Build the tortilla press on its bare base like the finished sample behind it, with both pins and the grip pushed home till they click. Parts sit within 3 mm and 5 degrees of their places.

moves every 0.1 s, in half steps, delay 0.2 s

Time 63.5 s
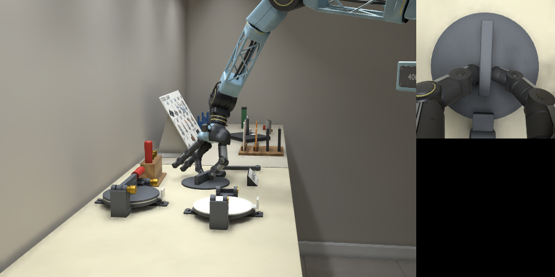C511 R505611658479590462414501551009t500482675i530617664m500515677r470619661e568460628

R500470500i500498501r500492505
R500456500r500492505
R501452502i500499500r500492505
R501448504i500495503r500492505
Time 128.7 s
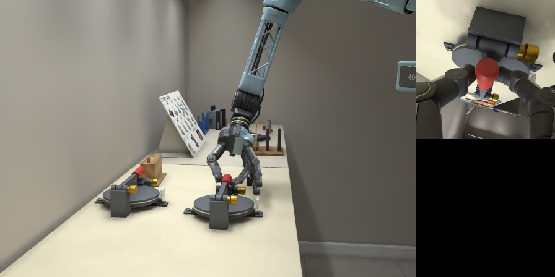C511 R519600596476574437597520487022t500477675i530595676m500522677r470595676e579441633

R499500498t500500499m500500499
Rt500498499m500502499
Rt500497500m500503500
Rt500497500
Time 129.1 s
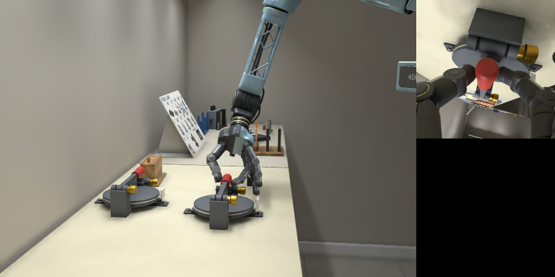C511 R519600596476574437597520487026t500475675i530595676m500524677r470595676e579441634

Ri500505497r500505497
Rt500498501i500516491m500502500r500516491
Rt500498501i500517491r500517491
Rt500498501i500520487r500516490
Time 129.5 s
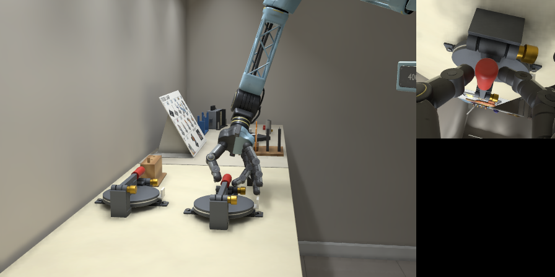C511 R519600596476574437597520487031t500472674i530598674m500526678r470598675e579441634

Rt500498501i500515489m500501501r500514490
Ri500510492r500511491
R500498500t500497500i500505496m500502500r500507494
R500490504i500503498
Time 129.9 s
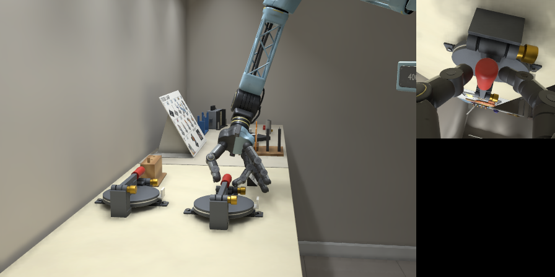C511 R519600596476574437597520487035t500470676i530621660m500528678r470619662e579441634

R502478510t500498500r500502498
R508462516
R516448520t500498500m500502500
R528438524t500494500i500501499m500506500
